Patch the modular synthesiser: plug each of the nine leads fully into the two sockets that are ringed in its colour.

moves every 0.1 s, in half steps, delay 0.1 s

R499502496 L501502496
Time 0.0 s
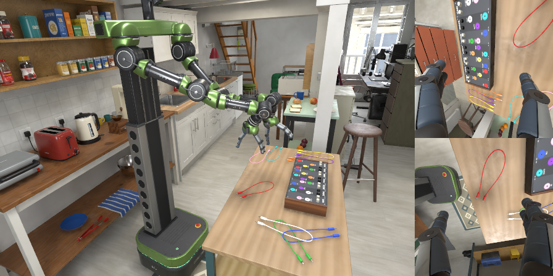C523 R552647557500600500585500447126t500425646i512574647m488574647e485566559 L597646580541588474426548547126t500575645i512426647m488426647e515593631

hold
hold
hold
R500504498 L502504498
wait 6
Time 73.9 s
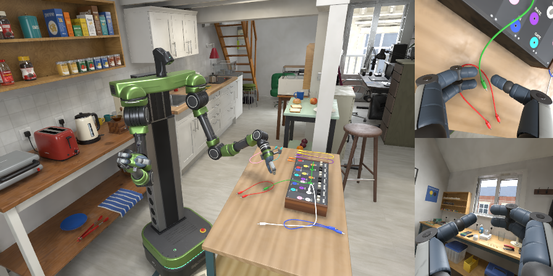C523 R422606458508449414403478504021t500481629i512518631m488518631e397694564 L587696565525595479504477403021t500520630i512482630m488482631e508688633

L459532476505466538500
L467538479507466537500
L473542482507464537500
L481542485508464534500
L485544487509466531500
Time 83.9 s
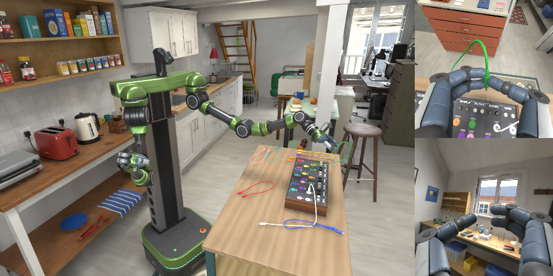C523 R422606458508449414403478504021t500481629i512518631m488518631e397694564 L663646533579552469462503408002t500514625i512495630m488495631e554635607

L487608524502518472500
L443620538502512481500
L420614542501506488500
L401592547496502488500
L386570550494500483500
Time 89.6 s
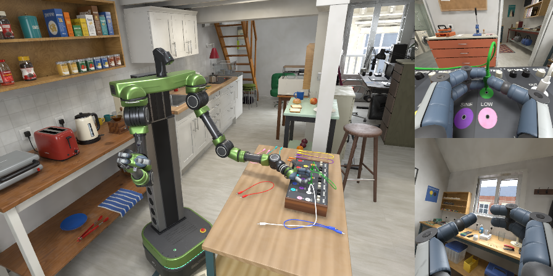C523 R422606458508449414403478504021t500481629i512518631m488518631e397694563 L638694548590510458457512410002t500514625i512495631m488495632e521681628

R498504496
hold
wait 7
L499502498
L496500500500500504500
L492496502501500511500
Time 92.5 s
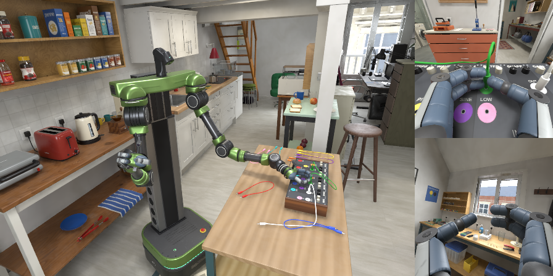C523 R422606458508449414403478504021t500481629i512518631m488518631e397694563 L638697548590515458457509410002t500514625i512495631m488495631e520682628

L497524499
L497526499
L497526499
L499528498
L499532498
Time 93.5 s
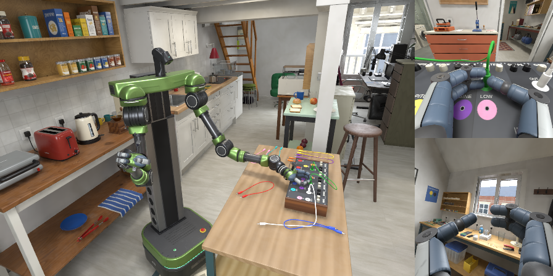C523 R421606459508449414402478504021t500481629i512518631m488518631e398694564 L638698548590513458457509410002t500514625i512495631m488495631e521681628

hold
hold
hold
hold
L501502497
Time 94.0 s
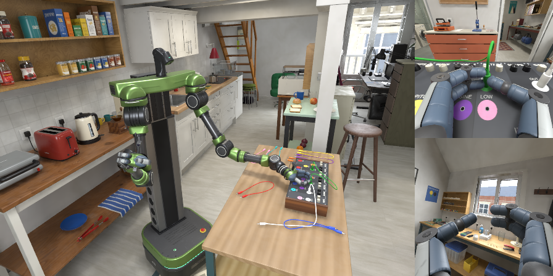C523 R422606458508449414403478504021t500481629i512518631m488518631e397694563 L638698548590514458457508410002t500514625i512495631m488495631e521681628

hold
hold
hold
hold
hold
hold
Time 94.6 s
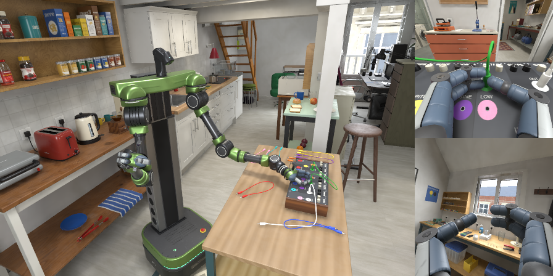C523 R422606458508449414403478504021t500481629i512518631m488518631e397694563 L638698548590514458457508410002t500514625i512495631m488495631e521681628

hold
Li500518486m500520485
Lt500485491i500513490m500514489
Lt500495498i500500495m500501495
Lt500504503i500489499m500489499
Lt500506504i500487500m500487500
Lt500508505i500487501m500487501
Li500494501m500494501
Lt500501501
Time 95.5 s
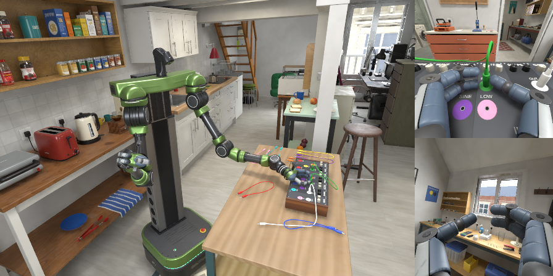C523 R422606458508449414403478504021t500481629i512518631m488518631e397694563 L638698548590514458457509410021t500520630i512482630m488482630e521681628

L496502497t500499499
L479502506
L455500518
L436476528
L429442529
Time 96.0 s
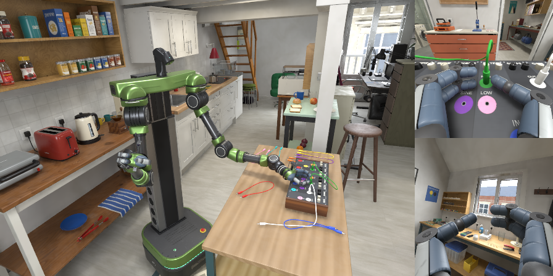C523 R422606458508449414403478504021t500481629i512518631m488518631e397694563 L634698550590514458457509410022t500520629i512481631m488481631e515685631

L445406523
L464382513
L485374505
L494382501
L499414498
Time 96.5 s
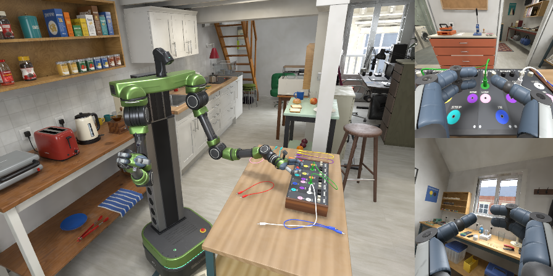C523 R422606458508449414403478504021t500481629i512518631m488518631e397694564 L625678554590514458457509410022t500520629i512481631m488481631e510687633

hold
L501482497
hold
hold
hold
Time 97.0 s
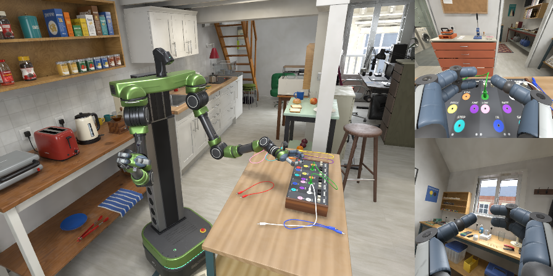C523 R422606458508449414403478504021t500481629i512518631m488518631e397694563 L625669554590514458457509410022t500520629i512481631m488481631e512687633

B502499497
B509497486
B520493469
B530489452
B538483438
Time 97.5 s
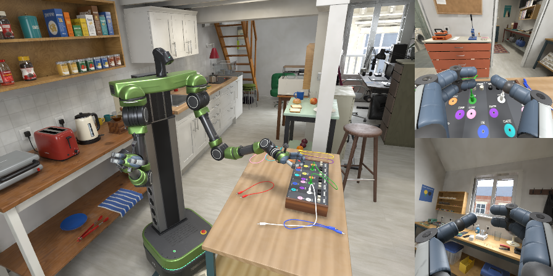C523 R410605454501449414403479512021t500481629i512518631m488518631e396694559 L620667533586513451450508414022t500520629i512481631m488481631e515686619

L511518487 B542481433
B541484436
B536487444
L499498508500500500500 B527491457
B515494474
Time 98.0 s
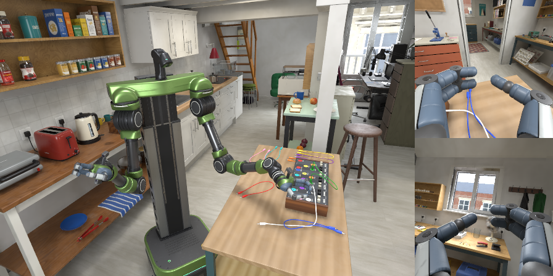C523 R380606437483450415408478532021t500481629i512518631m488518631e387694546 L602669470574514434433509426022t500520629i512481631m488481631e517686579

hold
hold
hold
hold
hold
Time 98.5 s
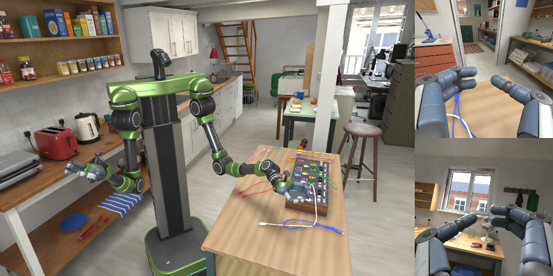C523 R377605439482449416408478533021t500481629i512518631m488518631e386694546 L600668468573514433432509428022t500520629i512481631m488481631e517686576

hold
hold
hold
hold
hold
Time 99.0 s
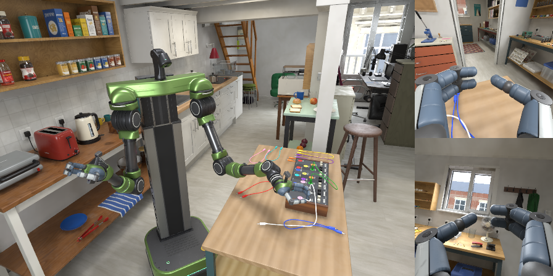C523 R377606438482449416408478533021t500481629i512518631m488518631e386694546 L600669467573514433432509428022t500520629i512481631m488481631e517686576

hold
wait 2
L506508494506500511500t500495500i500505500m500505500
L510514490512502524500
L514522486518502536500t500495500i500505500m500505500
L514530486521502541500t500495500i500505500m500505500
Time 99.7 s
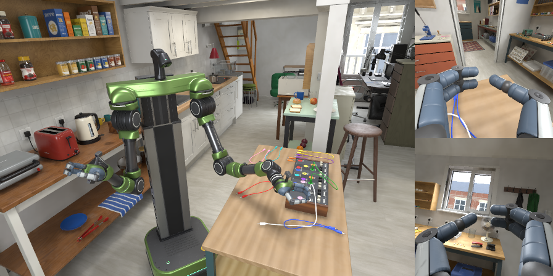C523 R377606438482449416408478533021t500481629i512518631m488518631e387694546 L600670467571521433431507428014t500515629i512485631m488485631e519684574

R503504497 L513534490521500544500t500498499i500502499m500502499
L510536496522500546500t500491494i500507496m500508496
L508540500525498546500t500498499i500502499m500502499
L507540504525498546500t500494497i500505498m500505498
L506542509526496544500t500504503i500498502m500498502
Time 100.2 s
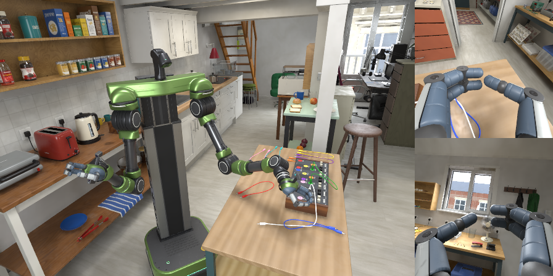C523 R377606438482449416408478533021t500481629i512518631m488518631e387694546 L602677466560552439430496428000t500508626i512491629m488491629e527679568

L503542514525494543500t500499500i500502500m500502500
L500542517526492541500t500503503i500498502m500498502
L498542521526492541500t500502502
L495542524528492543500
L495542527528490543500
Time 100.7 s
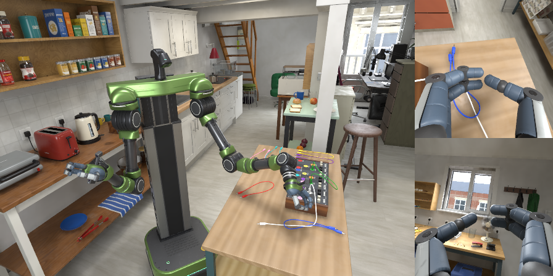C523 R377606438482449416408478533021t500481629i512518631m488518631e387694546 L602685470543577453436489424003t500510629i512490630m488491631e533674564

L495544530529488541500
L494544534529488539500
L493542535531486537500
L490542538531486537500
L490540538531484537500
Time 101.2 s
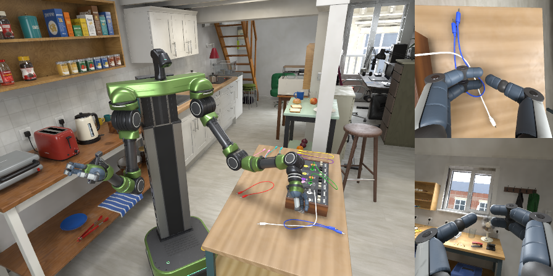C523 R377606438482449416408478533021t500481629i512518631m488518631e387694546 L599694477522594473446488417004t500511629i512490630m488490631e538669561

L490544541531484537500
L491556540529484533500
L491572537527486527500
L494578523518492519500
L498570510510496510500
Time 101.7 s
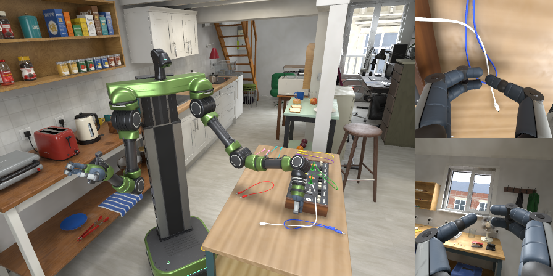C523 R377606438482449416408478533021t500481629i512518631m488518631e387694546 L597704486501600494457495410004t500511629i512490630m488490631e541665560

L500550500
hold
hold
hold
hold
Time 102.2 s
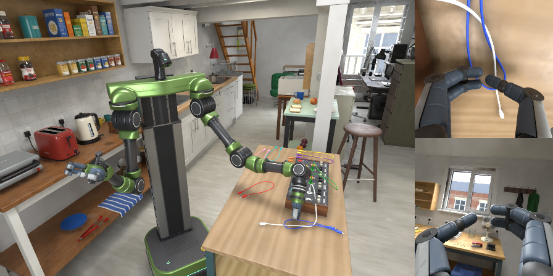C523 R377606438482449416408478533021t500481629i512518631m488518631e387694546 L596712488498600496458496409004t500511629i512490630m488490631e541665560

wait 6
L504506496
L506506494
hold
L504504496
hold
hold
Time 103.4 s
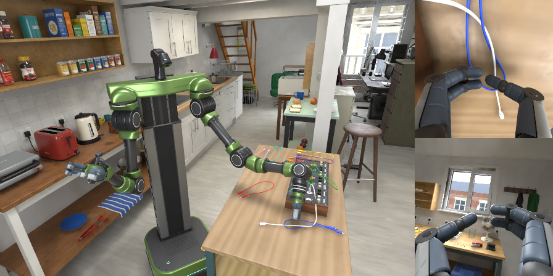C523 R377606438482449416408478533021t500481629i512518631m488518631e387694546 L596712487498600496458496409004t500511629i512490630m488490631e542665560

L503506497
L504512496
L504516496
L504518496
L504518496
L504518496
L503518494
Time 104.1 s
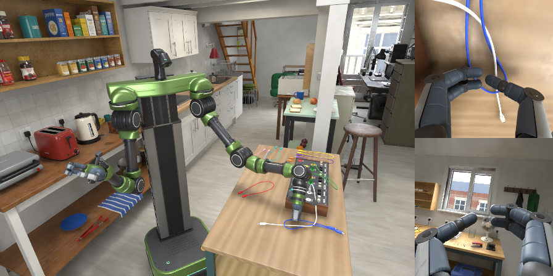C523 R377606438482449416408478533021t500481629i512518631m488518631e387694546 L597714487498600496458496409004t500511629i512490630m488490631e542665560

L503520494
L503520494
L503520497
L503518497
L503520497
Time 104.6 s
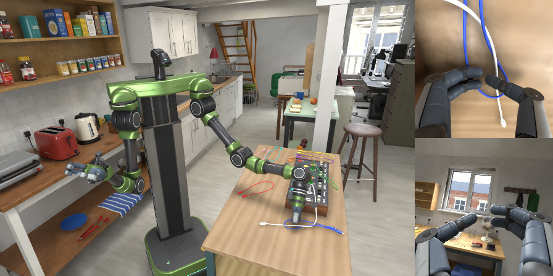C523 R377606438482449416408478533021t500481629i512518631m488518631e387694546 L597717487498600496458496409004t500511629i512490630m488490631e542665560

L501520496
L503520494
L503504497
L503504497
hold
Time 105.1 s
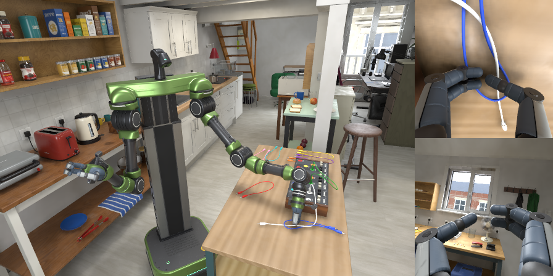C523 R377606438482449416408478533021t500481629i512518631m488518631e387694546 L597718487498600496458496409004t500511629i512490631m488490630e542665560

hold
R501502499
hold
hold
L496504499
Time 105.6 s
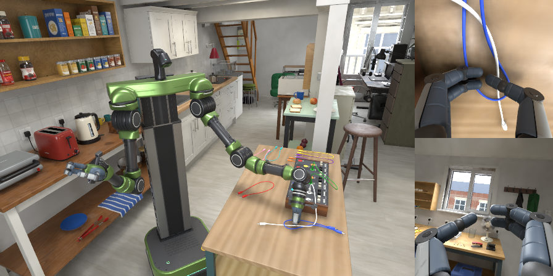C523 R378606438482449416408478533021t500481629i512518631m488518631e387694546 L597718487498600496458496409004t500511629i512490631m488490630e542665560

L487502501
L477504505
L472504508
L466504511
L463504514
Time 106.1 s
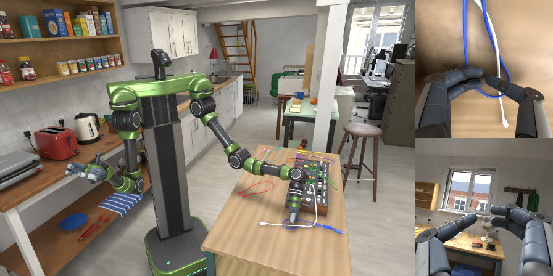C523 R378606438482449416408478533021t500481629i512518631m488518631e387694546 L592718489499600496458496409004t500511629i512490631m488490631e538669562

L459506515
L459504515
L457504516
L457504516m500499501
L457506516
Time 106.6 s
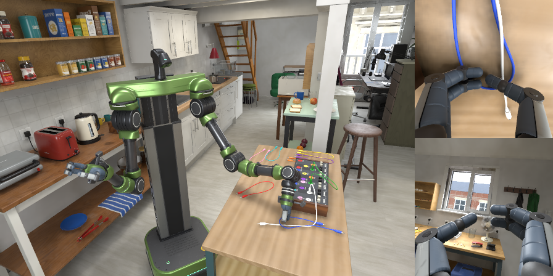C523 R378606438482449416408478533021t500481629i512518631m488518631e387694546 L584718493499600496458496409004t500511629i512490631m488490631e531676567

L459504515
L457506516
L457506516
L457506516
L457506516
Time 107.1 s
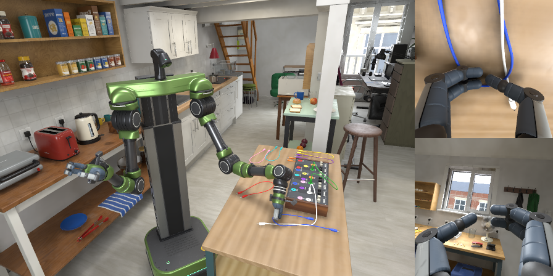C523 R378606438482449416408478533021t500481629i512518631m488518631e387694546 L575718497499600496458496409004t500511629i512490631m488490631e524682572

L457506516m500499500
L457506516
L457504516
L457504516
L457504516
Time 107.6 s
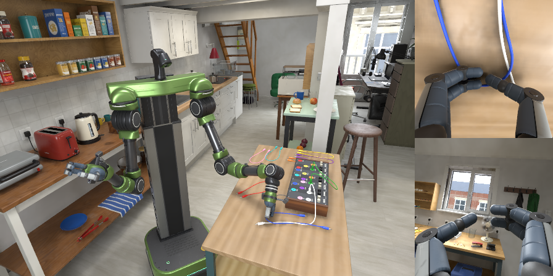C523 R378606438482449416408478533021t500481629i512518631m488518631e387694546 L566718500498600496458496409004t500511629i512490631m488489631e518686576

L459504515m500501500
L457504516
L459504515
L462506515
L470504512
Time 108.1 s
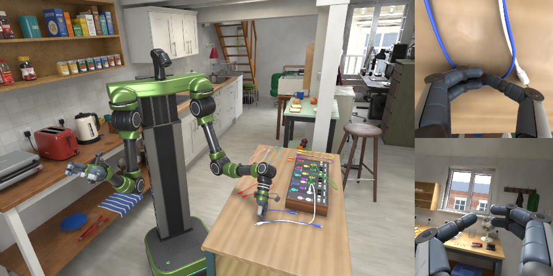C523 R377606438482449416408478533021t500481629i512518631m488518631e387694546 L557718504499600496458496409004t500511629i512490631m488490630e512689581

L476504510
L483504505m500499500
hold
hold
L499504499
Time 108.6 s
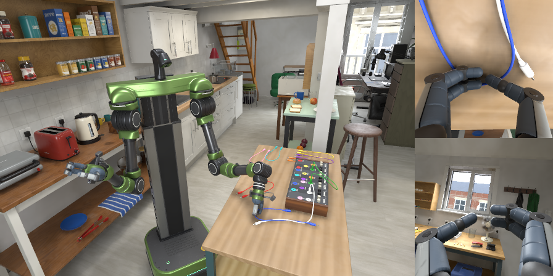C523 R377606438482449416408478533021t500481629i512518631m488518631e387694546 L554718506498600496458496409004t500511629i512490631m488490630e509690583

hold
hold
Lm500500501
hold
hold
L501504499
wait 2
L489504503
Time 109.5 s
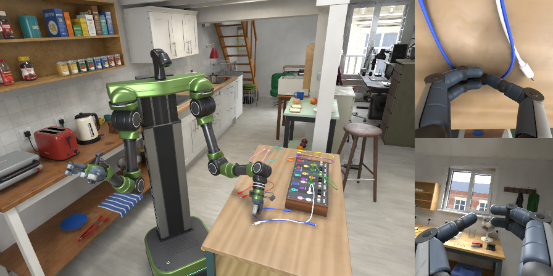C523 R377606438482449416408478533021t500481629i512518631m488518631e387694546 L553718506498600496458496409004t500511629i512490631m488490631e509690584

L474504505
L462504509
L457506508
L455506505
L455504502
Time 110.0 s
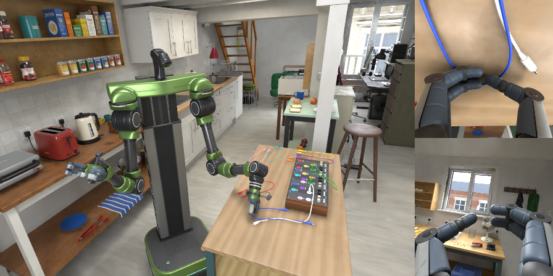C523 R377606438482449416408478533021t500481629i512518631m488518631e387694546 L547718507498600496458496409004t500511629i512490631m488490631e505692587

L453504498
L455504494
L456506487
L458504480
L461504474
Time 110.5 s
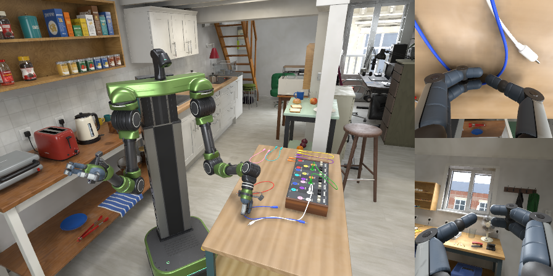C523 R377606438482449416408478533021t500481629i512518631m488518631e387694546 L538718507498600496458496409004t500511629i512490631m488490631e501693589

L462504470
L465504467
L466504466
L471504464
L471504461m500500499
